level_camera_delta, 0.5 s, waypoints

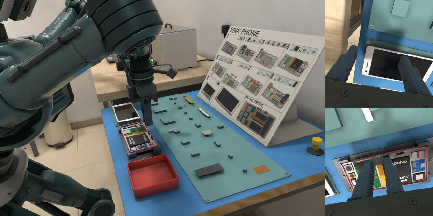R -71 318 648, 1 100 0, 31 -1 -95, 18. L -141 302 899, 0 100 1, 31 0 -95, 66. Base. Camera 376, -3 40 92, 100 9 0

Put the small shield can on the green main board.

R444516522500497501496 L500501500501500499500 B500500500
